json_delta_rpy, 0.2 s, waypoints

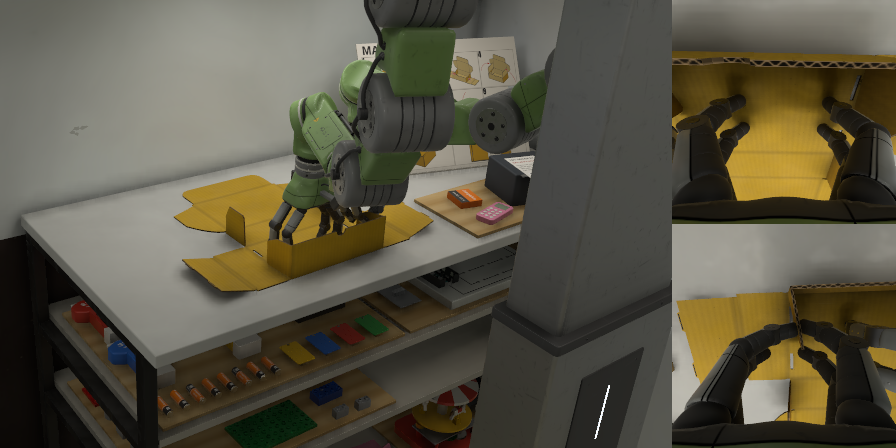R 462 -111 46, -21 0 -98, -2 100 0, 0, tips 18 9 138, 18 22 145, -18 25 147, -18 -25 146. L 467 35 17, 2 0 -100, -2 100 0, 85, tips 18 50 147, 18 -51 146, -18 -51 146, -18 50 147. Base. Camera -706 965 826, 68 -58 -45, -62 -78 8

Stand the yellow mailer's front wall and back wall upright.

{"right": {"position": {"x": 1.5, "y": 0.3, "z": -2.9}, "rotation": {"roll": -0.3, "pitch": -0.2, "yaw": -0.2}, "thumb": {"thumb_x": 0.0, "thumb_y": -1.0, "thumb_z": 0.0}, "index": {"index_x": 0.0, "index_y": 1.0, "index_z": 0.0}, "middle": {"middle_x": 0.0, "middle_y": 0.2, "middle_z": 0.1}, "ring": {"ring_x": 0.0, "ring_y": -0.5, "ring_z": 0.2}}, "left": {"position": {"x": -4.6, "y": 2.0, "z": -16.0}, "rotation": {"roll": 0.2, "pitch": 0.8, "yaw": -0.7}, "grip": 0.71, "thumb": {"thumb_x": 0.0, "thumb_y": 1.0, "thumb_z": -1.0}, "index": {"index_x": 0.0, "index_y": -4.2, "index_z": 0.5}, "middle": {"middle_x": 0.0, "middle_y": 0.1, "middle_z": 0.1}, "ring": {"ring_x": 0.0, "ring_y": -0.2, "ring_z": 1.7}}, "base": {"forward": 0.2, "left": -0.1, "turn_left": 0.0}}
